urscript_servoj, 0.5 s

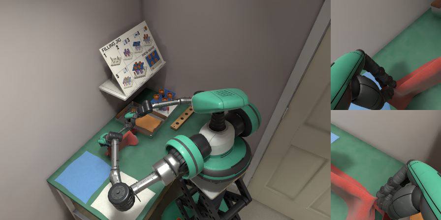R joints 82 0 -82 71 52 -58 57, 543 207 109, -9 24 -97, 92 40 1, 0, tips 15 35 124, 22 46 124, 5 44 124, -10 42 56, -22 42 51. L joints 11 79 -9 118 52 -61 50, 493 369 109, 4 -5 -100, -98 -22 -3, 0, tips 14 -36 122, 25 -45 124, 6 -54 121, -10 -43 56, -22 -42 51. Torso joints 241. Base. Camera -395 659 1273, 56 -44 -70, -61 -79 1
servoj([1.4344, 0.0009, -1.4273, 1.2421, 0.9097, -1.0045, 0.9879]) # right
rq_move(255) # right
set_thumb([0.015, 0.035, 0.124]) # right
set_index([0.022, 0.046, 0.124]) # right
set_middle([0.005, 0.044, 0.124]) # right
set_ring([-0.010, 0.042, 0.056]) # right
set_little([-0.022, 0.042, 0.051]) # right
servoj([0.1958, 1.3757, -0.1524, 2.0665, 0.9077, -1.0718, 0.8685]) # left
rq_move(255) # left
set_thumb([0.014, -0.036, 0.122]) # left
set_index([0.025, -0.045, 0.124]) # left
set_middle([0.006, -0.054, 0.121]) # left
set_ring([-0.010, -0.043, 0.056]) # left
set_little([-0.022, -0.042, 0.051]) # left
set_torso([0.241])
set_base([0.000, 0.000, 0.0000])

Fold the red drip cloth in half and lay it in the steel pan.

servoj([1.5076, 0.0249, -1.4160, 1.3834, 0.8643, -1.1551, 1.1849]) # right
rq_move(254) # right
set_thumb([0.016, 0.048, 0.120]) # right
set_index([0.021, 0.040, 0.121]) # right
set_middle([0.005, 0.040, 0.121]) # right
set_ring([-0.011, 0.043, 0.056]) # right
servoj([0.1739, 1.4673, -0.0526, 2.0689, 1.0579, -1.0165, 0.7640]) # left
set_thumb([0.017, -0.050, 0.117]) # left
set_index([0.020, -0.038, 0.121]) # left
set_middle([0.006, -0.053, 0.121]) # left
set_ring([-0.011, -0.043, 0.056]) # left
set_little([-0.021, -0.042, 0.051]) # left
set_base([0.000, 0.000, -0.0005])
